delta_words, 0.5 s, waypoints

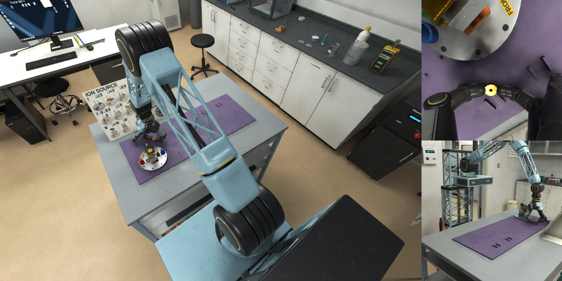R -336 902 694, 0 100 0, -98 0 18, 20, tips 0 -24 157, 30 121 161, 0 19 160, -30 121 161. Base. Camera 913, 0 80 61, 100 0 0

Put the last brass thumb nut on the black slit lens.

R up 67 ccw 1 close 17t500506498i500487510m500491496r500488509 B500500500
